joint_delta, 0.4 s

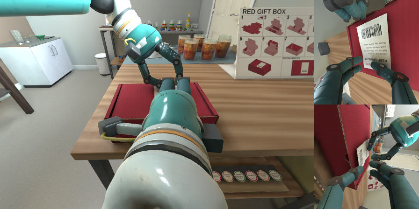R joints 19 8 -60 122 123 98 -125, 387 -58 115, 91 -26 -32, 33 2 94, 13, tips 0 -16 146, 12 14 147, -12 15 147. L joints 74 28 -60 70 -78 67 121, 495 -63 104, -14 -61 -78, 20 75 -63, 19, tips 0 18 145, 12 -18 146, -12 -18 147. Torso joints 486. Base. Head -4 37. Camera 194 -6 257, 80 -6 -60, -7 -100 0

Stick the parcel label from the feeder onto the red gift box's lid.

R454685502577455380641501t500501500i500500500m500500500 L491517493545489490534520t500519504i500500500m500500500 B500500500
